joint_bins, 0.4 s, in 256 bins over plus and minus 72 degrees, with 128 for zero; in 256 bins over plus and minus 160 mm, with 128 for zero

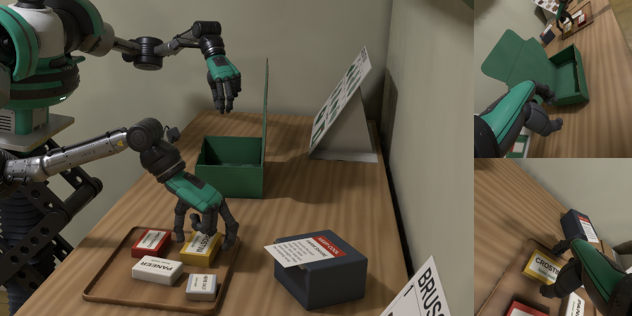R joints 26 42 0 91 39 -75 4, 559 -426 36, -1 -1 -100, 100 -6 -1, 72, tips 15 4 124, 24 91 125, 6 92 125, -10 40 66, -22 39 60. L joints 56 56 -41 115 79 -71 -13, 484 152 145, 10 2 -100, -52 85 -4, 35, tips 15 -22 124, 24 -72 125, 6 -72 125, -10 -40 67, -21 -39 60. Torso joints 268. Base. Camera 770 -1414 533, -14 94 -32, 99 16 2

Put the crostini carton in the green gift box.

127 127 128 127 128 130 128 181 128 128 128 128 126 128 128 126 128 128 128 129 128 128 128 128 128 128 128 128 128 128 93 128 128 128 128 128 128 128 128 128 128 128 128 128 128 128 128 128 128 128
